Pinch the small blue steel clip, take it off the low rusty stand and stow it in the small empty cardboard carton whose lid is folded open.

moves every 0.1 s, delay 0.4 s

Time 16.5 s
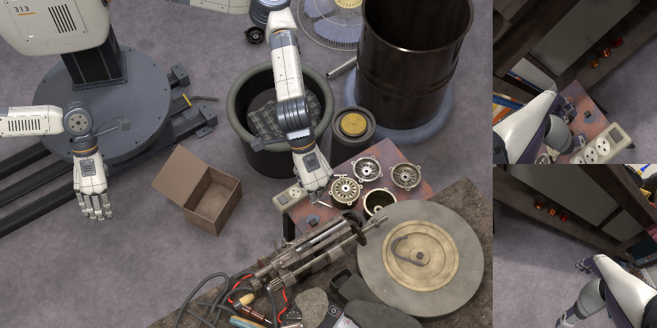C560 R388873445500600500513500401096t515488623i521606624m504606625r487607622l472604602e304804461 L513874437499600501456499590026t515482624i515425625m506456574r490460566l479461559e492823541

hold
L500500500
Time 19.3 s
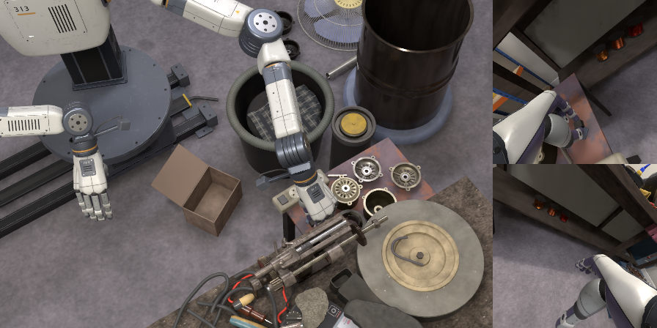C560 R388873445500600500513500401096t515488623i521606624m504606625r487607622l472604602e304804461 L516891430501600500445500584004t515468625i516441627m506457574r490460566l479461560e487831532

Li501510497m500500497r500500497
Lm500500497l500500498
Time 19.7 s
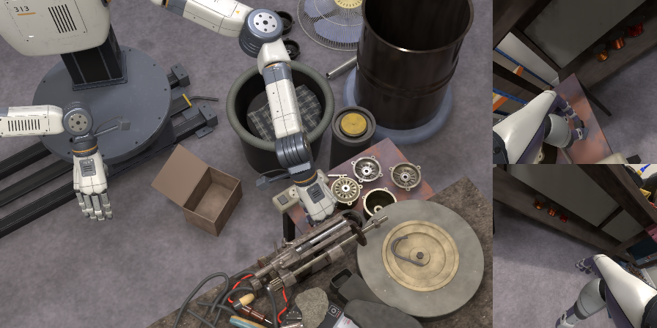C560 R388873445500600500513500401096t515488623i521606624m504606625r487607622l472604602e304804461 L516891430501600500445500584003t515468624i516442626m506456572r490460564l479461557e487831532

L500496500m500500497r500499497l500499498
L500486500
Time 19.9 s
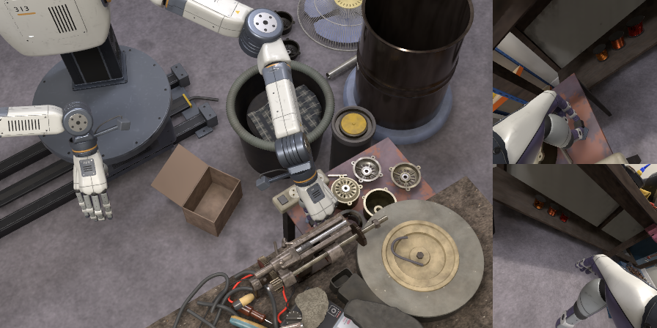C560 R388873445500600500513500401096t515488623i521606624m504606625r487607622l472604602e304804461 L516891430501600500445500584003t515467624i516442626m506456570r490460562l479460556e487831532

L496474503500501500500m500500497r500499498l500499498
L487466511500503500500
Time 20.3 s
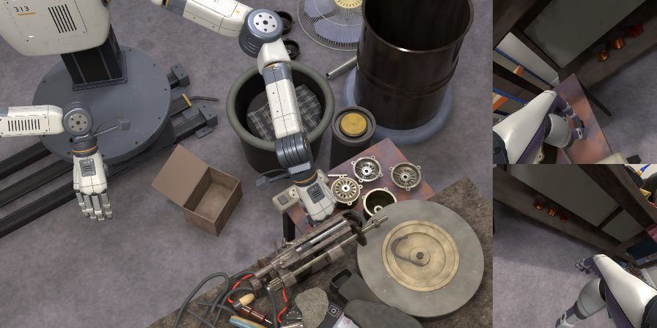C560 R388873445500600500513500401096t515488623i521606624m504606625r487607622l472604602e304804461 L515891430501600500445500584003t515467624i516442626m506456567r490460559l479460554e487831532

L462484535501508501500
L460496538502507501500r500498499
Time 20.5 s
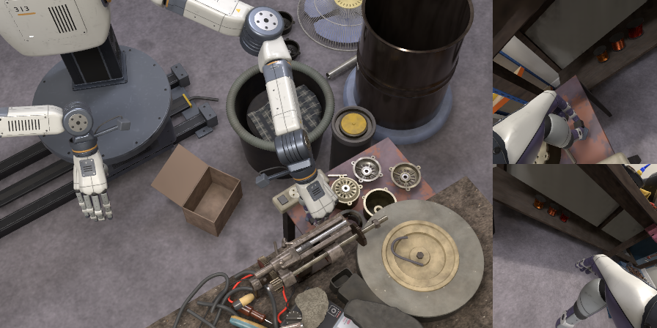C560 R388873445500600500513500401096t515488623i521606624m504606625r487607622l472604602e304804461 L514884431501600500446500584003t515467624i516442626m506456565r490459558l479459552e489828535

L460505538502507501500
L460515537502509501500
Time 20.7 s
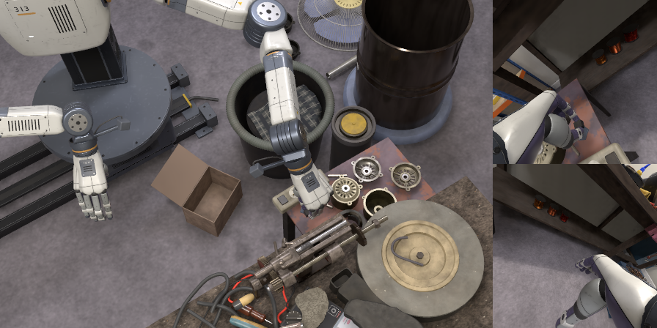C560 R388873445500600500513500401096t515488623i521606624m504606625r487607622l472604602e304804461 L509878435501600500449500586003t515467624i516442626m506455564r490459557l478459551e492825541

L462524534502510501500
L466533531502511501500
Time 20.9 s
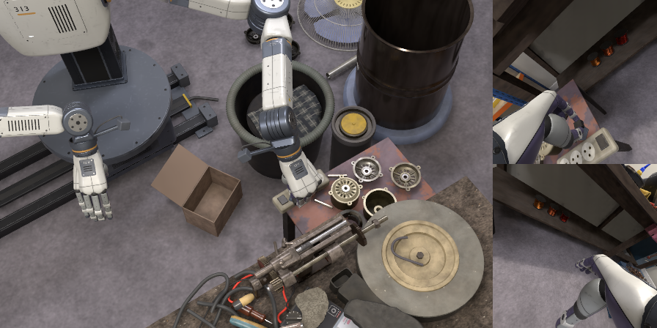C560 R388873445500600500513500401096t515488623i521606624m504606625r487607622l472604602e304804461 L502875442501600500454500589004t515467624i516442626m506455563r490458556l478458551e494821548

L470539528502512501500
L473544525501513501500
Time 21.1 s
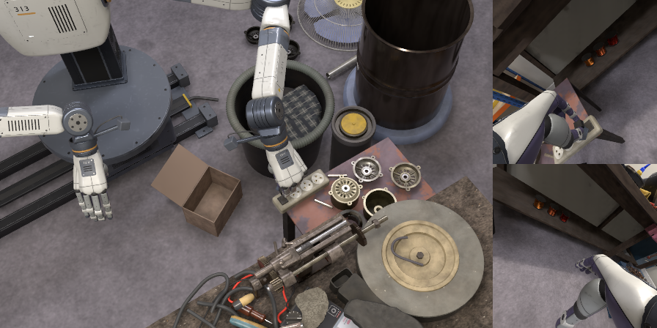C560 R388873445500600500513500401096t515488623i521606624m504606625r487607622l472604602e304804461 L493876449501600501458499591004t515467624i516442626m506455563r490457556l478458551e495818554

L475545523501512501500
L476547522501512500500
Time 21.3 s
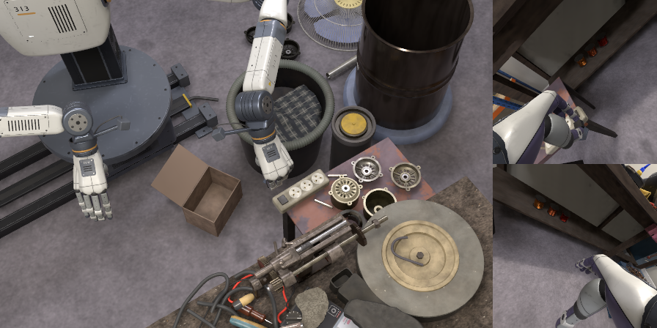C560 R388873445500600500513500401096t515488623i521606624m504606625r487607622l472604602e304804461 L486881455501600503464498593004t515467624i516442626m506455563r490457556l478458551e496817558

L476546521502513500500
L476547521502513500500e497513495
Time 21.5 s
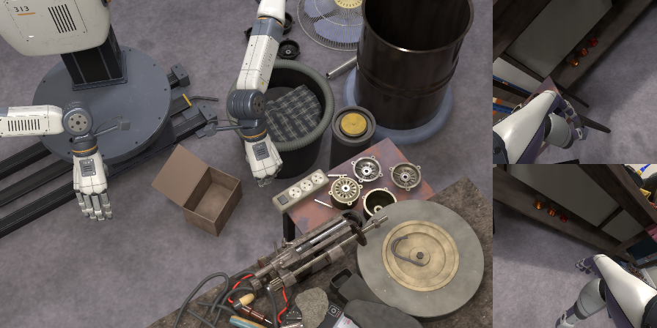C560 R388873445500600500513500401096t515488623i521606624m504606625r487607622l472604602e304804461 L480889461501600504472497596004t515467624i516442626m506455563r490457556l478458551e496817560

L477546521501512500500
L476546522501512501500
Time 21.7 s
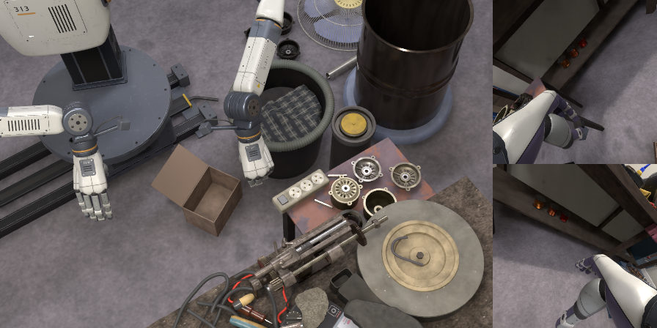C560 R388873445500600500513500401096t515488623i521606624m504606625r487607622l472604602e304804461 L476896464501600504478496598004t515467624i516442626m506455563r490457556l478458551e496818560

L476547522502512501500
L477546521502513500500
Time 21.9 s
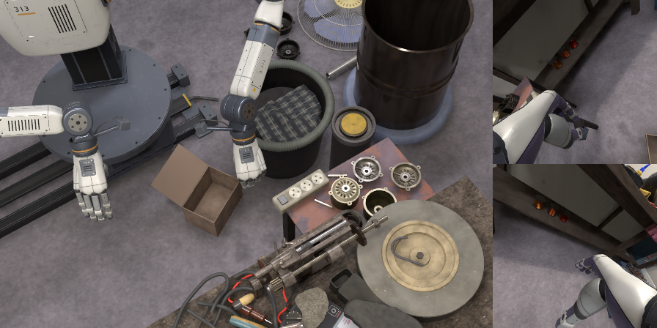C560 R388873445500600500513500401096t515488623i521606624m504606625r487607622l472604602e304804461 L470908469501600505489495599004t515467624i516442626m506455563r490457556l478458551e495822559

L476546522501513500500
L476546522501513500500
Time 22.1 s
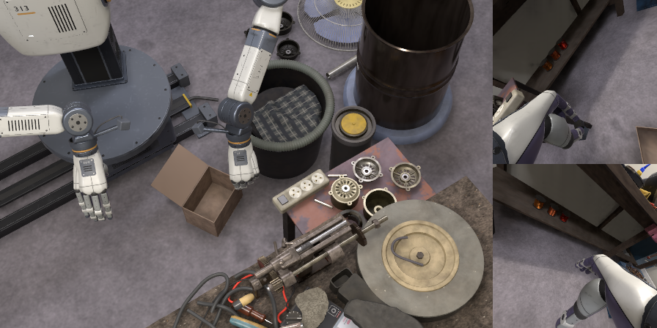C560 R388873445500600500513500401096t515488623i521606624m504606625r487607622l472604602e304804461 L467914472502600506495494600004t515467624i516442626m506455563r490457556l478458551e495823559

L476547522501512500500
L476546521501512500500
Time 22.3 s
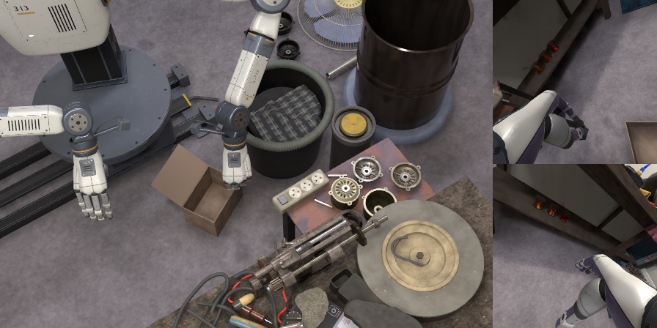C560 R388873445500600500513500401096t515488623i521606624m504606625r487607622l472604602e304804461 L461926477502600507506493600004t515467624i516442626m506455563r490457556l478458551e493830558

L477545521501512500500
L478542520501511500500
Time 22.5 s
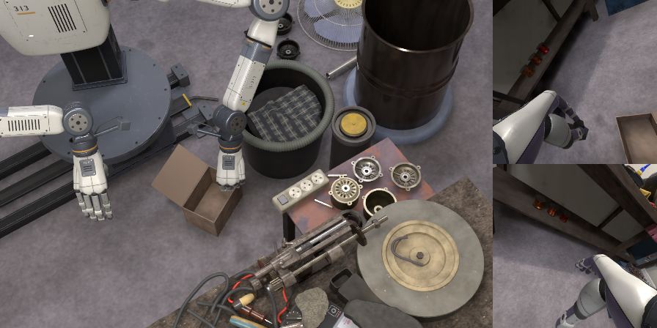C560 R388873445500600500513500401096t515488623i521606624m504606625r487607622l472604602e304804461 L456935481502600508515492599004t515467624i516442626m506455563r490457556l478458551e491835557

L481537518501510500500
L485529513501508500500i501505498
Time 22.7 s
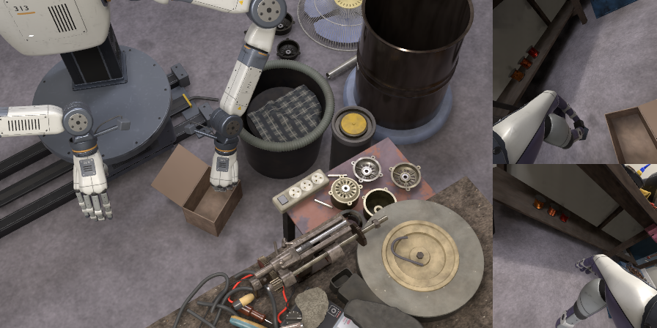C560 R388873445500600500513500401096t515488623i521606624m504606625r487607622l472604602e304804461 L452942484503600508521491597004t515467624i516442626m506455563r490457556l478458551e490838557

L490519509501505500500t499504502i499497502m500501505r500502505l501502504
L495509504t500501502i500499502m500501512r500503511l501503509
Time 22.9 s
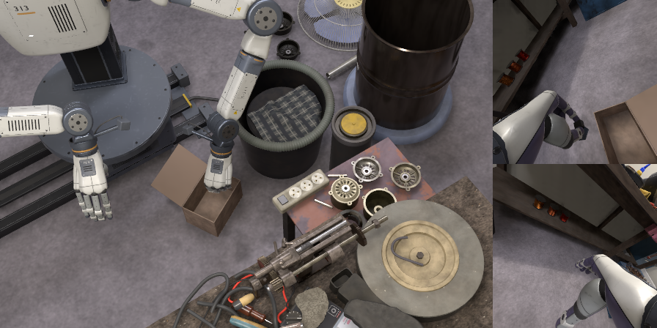C560 R388873445500600500513500401096t515488623i521606624m504606625r487607622l472604602e304804461 L447953489504600509531490595000t515464623i516446625m506455563r490457556l478458551e486846556

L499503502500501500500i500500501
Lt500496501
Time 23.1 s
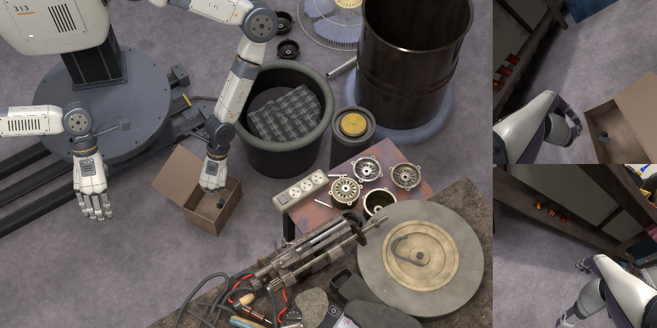C560 R388873445500600500513500401096t515488623i521606624m504606625r487607622l472604602e304804461 L443960492504599509537490592000t516461622i517449624m506455563r490457556l478458551e483850555

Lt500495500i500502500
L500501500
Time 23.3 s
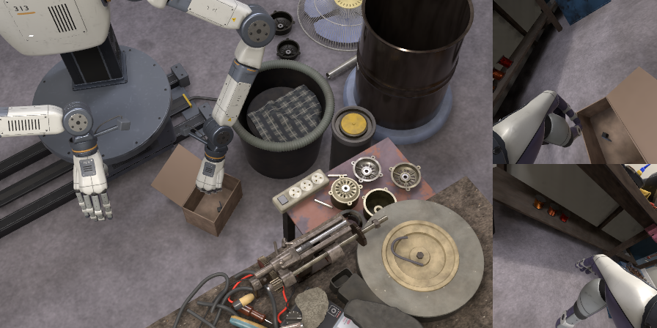C560 R388873445500600500513500401096t515488623i521606624m504606625r487607622l472604602e304804461 L441963494504599510539489591000t515463623i517448625m507456565r490458558l479460553e482852555

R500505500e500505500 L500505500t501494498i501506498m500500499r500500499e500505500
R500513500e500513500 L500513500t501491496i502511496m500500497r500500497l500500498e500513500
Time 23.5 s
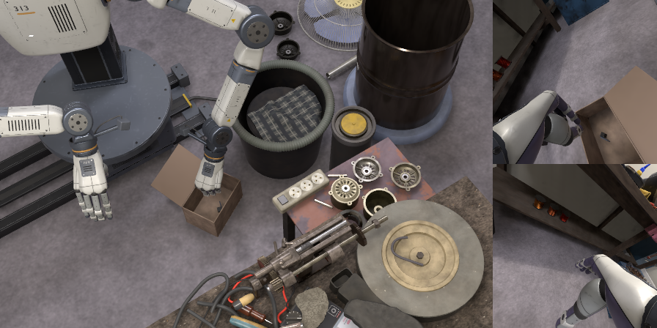C560 R388873445500600500513500401096t515488623i521606624m504606625r487607622l472604602e304804461 L441964494504599510540489591000t515462624i517448626m506456574r490460566l479461559e482852555

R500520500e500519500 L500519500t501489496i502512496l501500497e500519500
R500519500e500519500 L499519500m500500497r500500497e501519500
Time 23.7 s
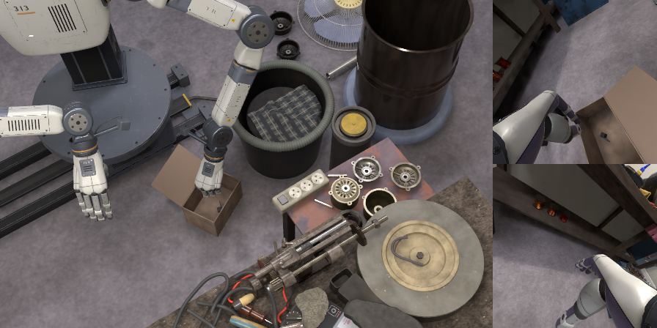C560 R388873445500600500513500401096t515488623i521606624m504606625r487607622l472604602e304804461 L441964494505599510540489591000t515460625i517447626m506456574r490460566l479461560e482852555

R500512500e500513500 L500512500t501490497m500500497r500500497l501499497e501513500
Lm500500497r500500497
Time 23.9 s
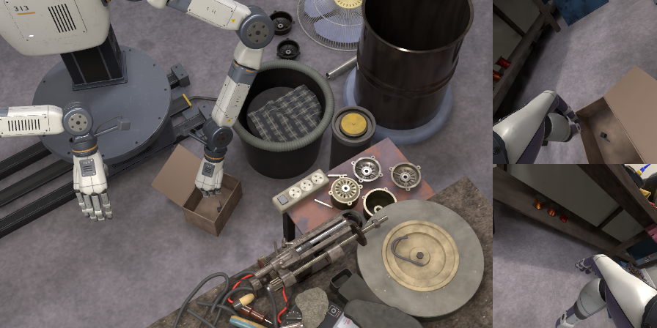C560 R388874445500600500513500401096t515488623i521606624m504606625r487607622l472604602e304806461 L441965494505599510540489591000t515460625i517448626m506456574r490460566l479461560e482854555

Lt501491497i501507497m500500497r500500497l500500498
Lt501492498i501505498m500500497r500499498l500499498
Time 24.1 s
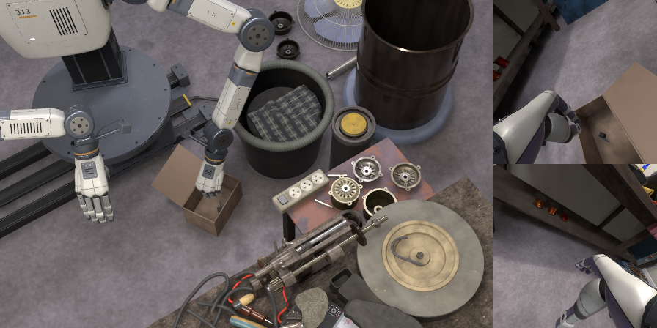C560 R388879445500600500513500401096t515488623i521606624m504606625r487607622l472604602e304810461 L441969494504599510540489591000t515459624i517449625m506456572r490460564l479461557e482858555

Lt500494499i500502499m500500499l500499499
Lt500495499i500500501m500500502r500499502l500500502
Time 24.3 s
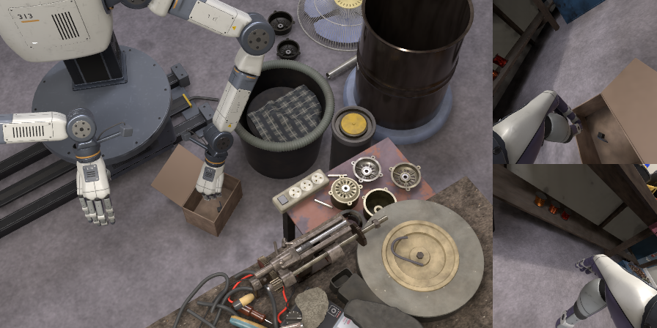C560 R388881445500600500513500401096t515488623i521606624m504606625r487607622l472604602e304812461 L441971494504599510540489591000t515460625i517450625m506456570r490460562l479461556e482860555

Lt501496499i500498501m500500504r500500504l500501504
Lt501493498i501502499m500500505r500500504l500501504
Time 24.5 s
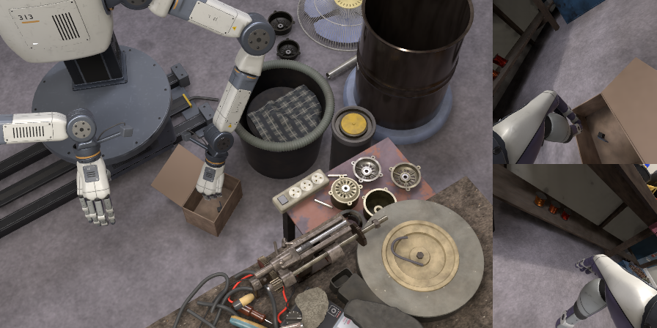C560 R388880445500600500513500401096t515488623i521606624m504606625r487607622l472604602e304812461 L441971494504599510540489591000t515461625i517451625m507456568r490460560l479461555e482859555

L500501500500501500500t502487496i502512496m500500501r500500501l500500501
L500502501500504499500t501494498i501505498m500500501
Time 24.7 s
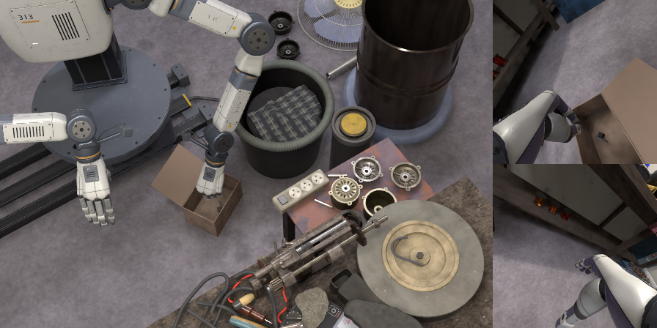C560 R388881445500600500513500401096t515488623i521606624m504606625r487607622l472604602e304812461 L441971494504599510540489591000t514461625i517450625m507456568r490459560l479460554e482859555

L500503502499507498500t501508500i499492500m500500501r500500501l500500501
L501504503499511497500t500516500i497480501m500500503r500500502
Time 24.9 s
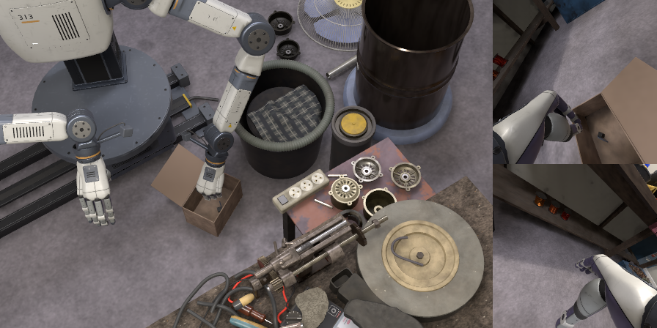C560 R388881445500600500513500401096t515488623i521606624m504606625r487607622l472604602e304812461 L441971494504599510540489591000t515460625i517447626m507456570r490459563l479461557e482859555

L501505503498515496500t500516500i498482500l500500502
L502506504498517495500r500500502
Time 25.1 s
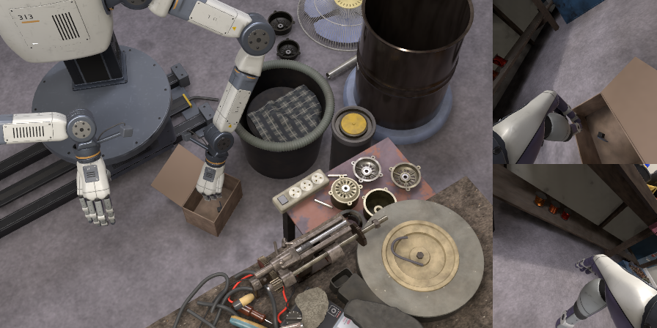C560 R388881445500600500513500401096t515488623i521606624m504606625r487607622l472604602e304812461 L441972494505599510542489590000t515459625i517449626m507456571r490459563l479461557e482859554

L501507505498518495500i500497499
L502507505498519495500
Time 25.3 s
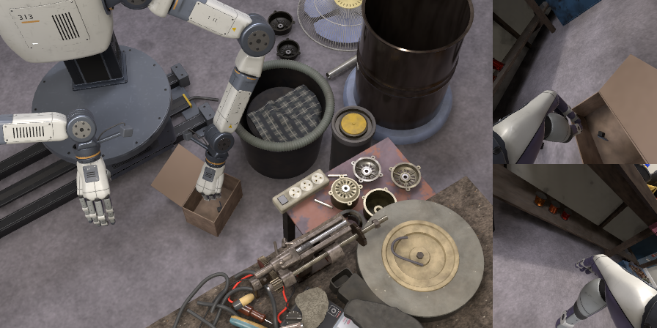C560 R388881445500600500513500401096t515488623i521606624m504606625r487607622l472604602e304812461 L441972495507599509546489588000t515462625i517446626m506456572r490459564l479461558e482859554

L502507504498519496500
L502507505498518496500
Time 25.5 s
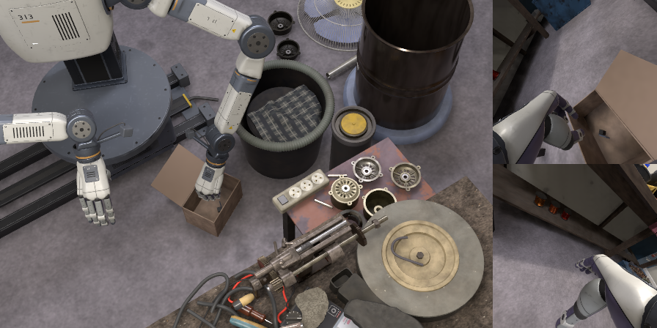C560 R388881445500600500513500401096t515488623i521606624m504606625r487607622l472604602e304812461 L442973496512599506557488581016t515475625i515431626m507456574r490459565l478461559e483858551

L501507505498518495500
L502507505498518495500
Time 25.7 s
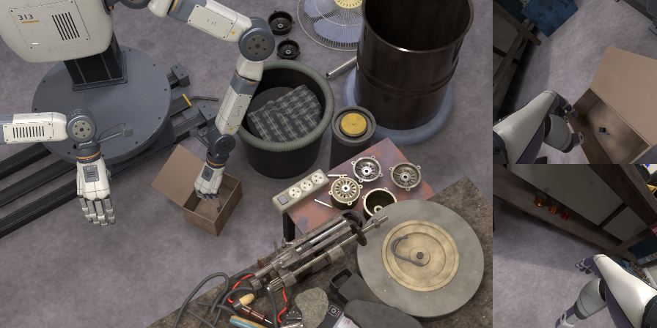C560 R388881445500600500513500401096t515488623i521606624m504606625r487607622l472604602e304812461 L442975496516599503566487574017t515476625i515431625m507456574r490459566l478461559e483858548

L502508504498518495500
L502515504499517496500
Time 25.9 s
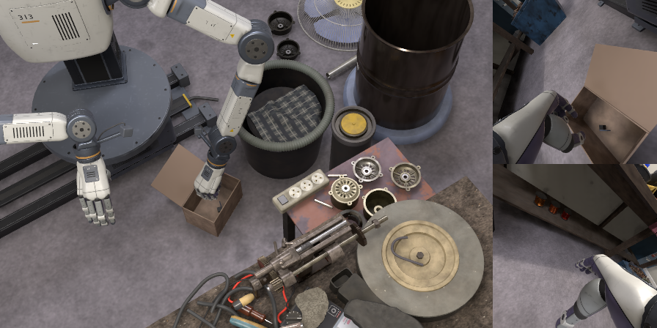C560 R388881445500600500513500401096t515488623i521606624m504606625r487607622l472604602e304812461 L443976497519598499575486565018t515476625i515431625m507456574r490459566l478461559e483857545

L501524504499515496500
L501534502499510497500
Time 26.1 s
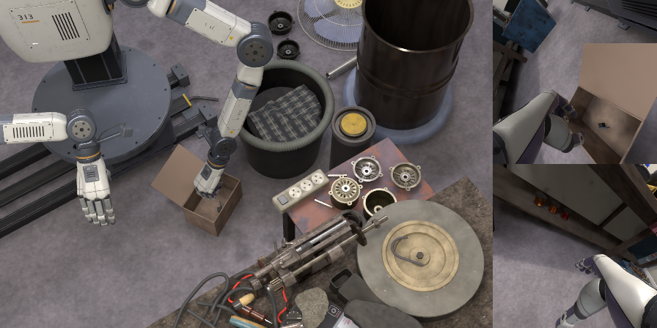C560 R388881445500600500513500401096t515488623i521606624m504606625r487607622l472604602e304812461 L443977498522598496580484558018t515476625i515431625m507456574r490459566l478461559e482857544

L500540502
L500536501
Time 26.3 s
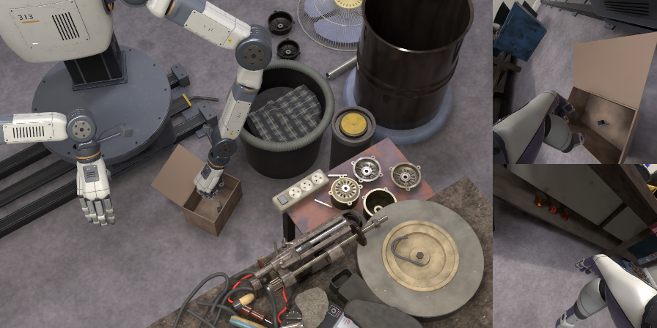C560 R388880445500600500513500401096t515488623i521606624m504606625r487607622l472604602e304812461 L443980499524597492587482545018t515476625i515431625m507456574r490459566l478461559e481857539

L500526501
L500513500
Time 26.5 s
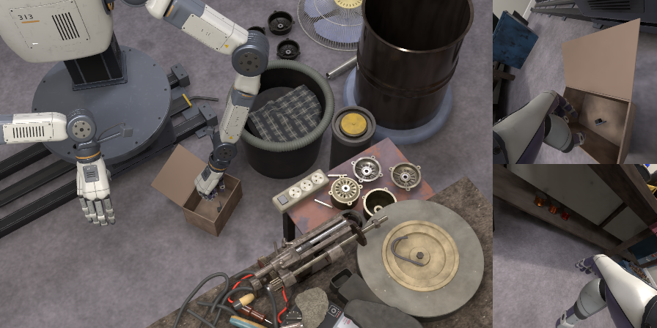C560 R388881445500600500513500401096t515488623i521606624m504606625r487607622l472604602e304812461 L444986499526596489590480538018t515476625i515431625m507456574r490459566l478461559e478861537

hold
hold
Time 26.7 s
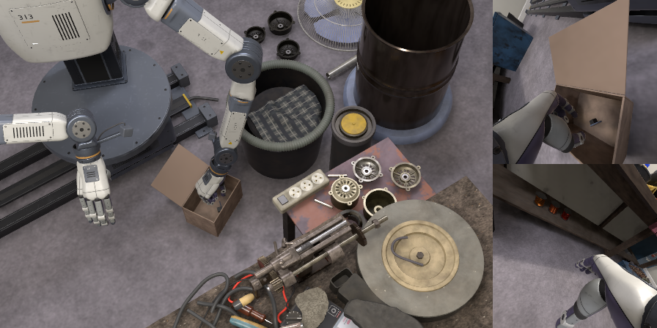C560 R388881445500600500513500401096t515488623i521606624m504606625r487607622l472604602e304812461 L444994499526596489591480537018t515476625i515431625m507456574r490459566l478461559e472867537

hold
L501511500
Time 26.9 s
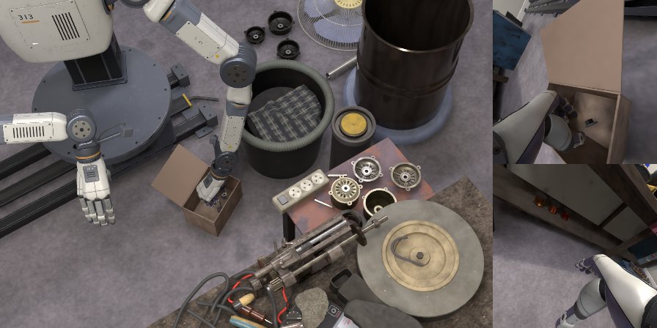C560 R388881445500600500513500401096t515488623i521606624m504606625r487607622l472604602e304812461 L444997499526596489591480538018t515476625i515431625m507456574r490459566l478461559e470870537

L501522500
L499527500
L500522499
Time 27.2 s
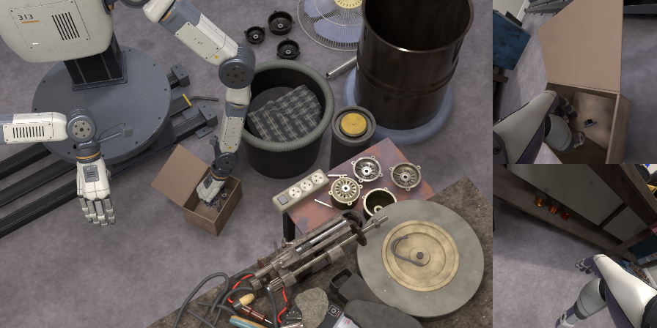C560 R388881445500600500513500401096t515488623i521606624m504606625r487607622l472604602e304812461 L444997499526596489590480538018t515476625i515431625m507456574r490459566l478461559e470870537

L500518500
L501514500
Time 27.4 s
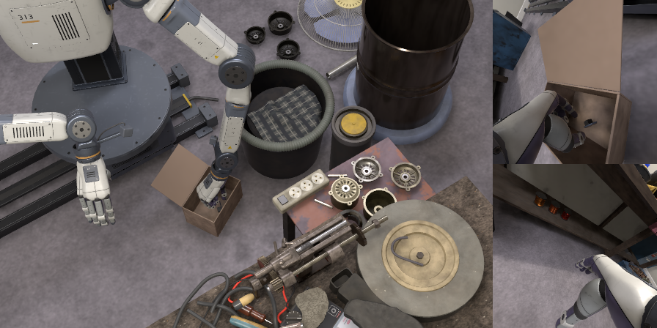C560 R388880445500600500513500401096t515488623i521606624m504606625r487607622l472604602e304812461 L444999499526596489590480538018t515476625i515431625m507456574r490459566l478461559e466873537

hold
L500503500
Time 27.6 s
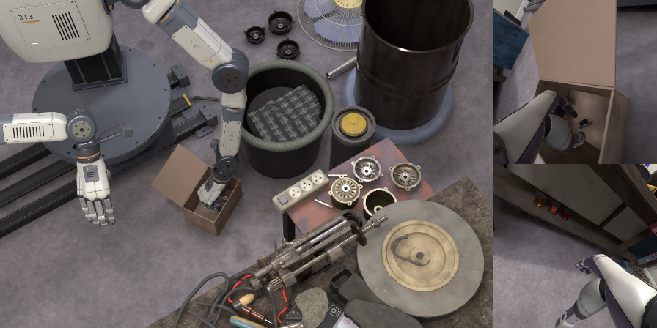C560 R388881445500600500513500401096t515488623i521606624m504606625r487607622l472604602e304812461 L444999499526596489590480538018t515476625i515431625m507456574r490459566l478461559e461877536

hold
hold
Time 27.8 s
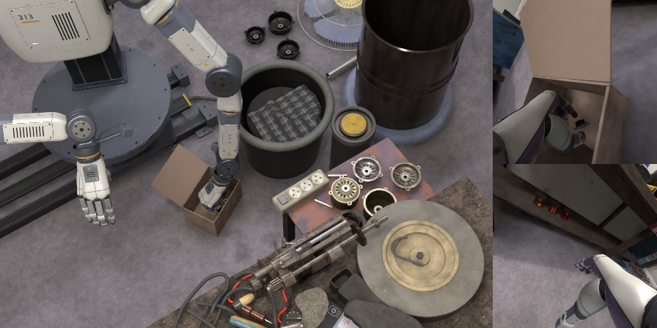C560 R388881445500600500513500401096t515488623i521606624m504606625r487607622l472604602e304812461 L444999499526596489590480538018t515476625i515431625m507456574r490459566l478461559e457880536

hold
Lt500493500i500505500
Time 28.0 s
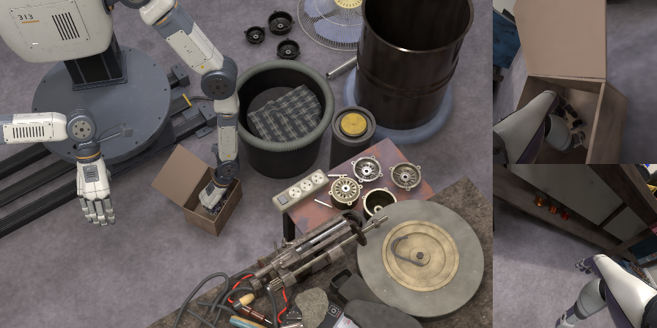C560 R388881445500600500513500401096t515488623i521606624m504606625r487607622l472604602e304812461 L444999499526596489590480538018t515476625i515431625m507456574r490459566l478461559e457881536

hold
Lt500493500i500505500
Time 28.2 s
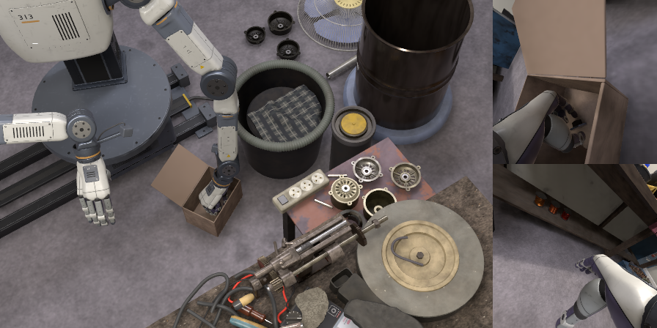C560 R388881445500600500513500401096t515488623i521606624m504606625r487607622l472604602e304812461 L444999499526596489590480538018t515476625i515431625m507456574r490459566l478461559e456881536

Lt500494500i500505500
Lt500495500i500505500
Lt500495500i500505500
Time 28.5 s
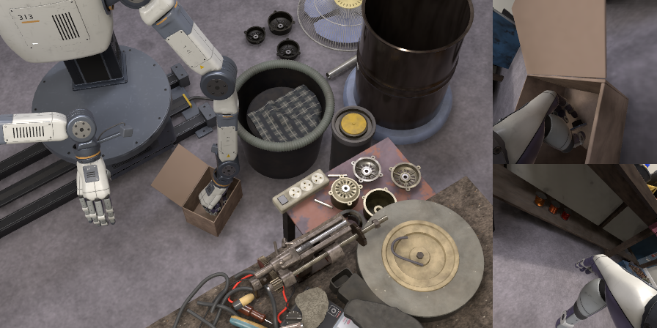C560 R388881445500600500513500401096t515488623i521606624m504606625r487607622l472604602e304812461 L444999499526596489590480538014t515473625i515433626m507456574r490459566l478461559e456881536

Lt500497499i500503499
Lt501493498i501507498m500500499r500500498l501500499
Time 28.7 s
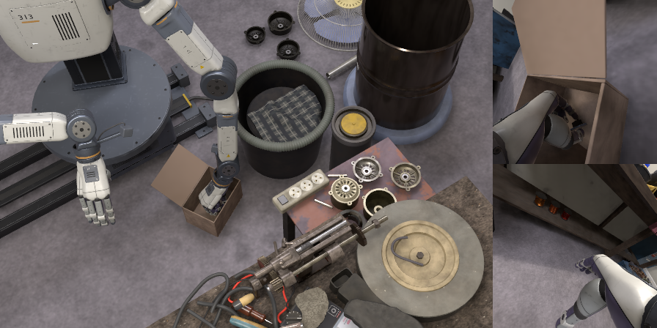C560 R388881445500600500513500401096t515488623i521606624m504606625r487607622l472604602e304812461 L444999499526596489590480538008t515469625i515436626m507456574r490459566l478461559e456881536

Lt501489496i502511496m500500497r500500497l501500497
Li502510497
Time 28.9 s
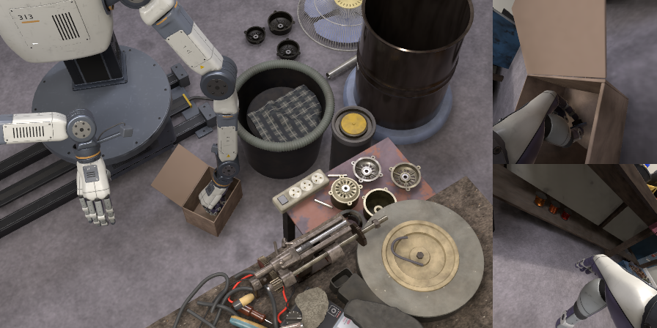C560 R388881445500600500513500401096t515488623i521606624m504606625r487607622l472604602e304812461 L444999499526596489590480538005t515467625i515438626m507456574r490459566l478461559e456881536

Lt501489497i502511497m500500497r500500497
Lm500500497r500500497l500500498
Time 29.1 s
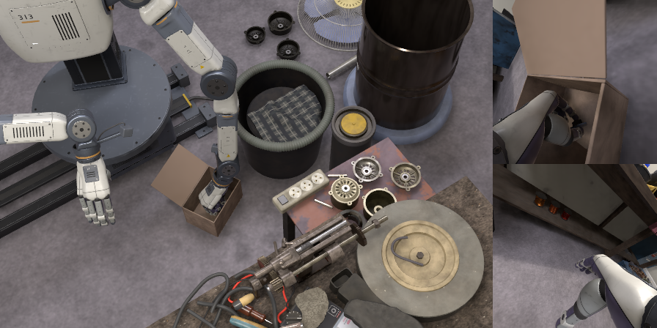C560 R388881445500600500513500401096t515488623i521606624m504606625r487607622l472604602e304812461 L444999499526596489590480538004t515467625i515438626m507456574r490459566l478461559e456881536

Lm500500497l500500498
Lm500500497r500500497l500499498
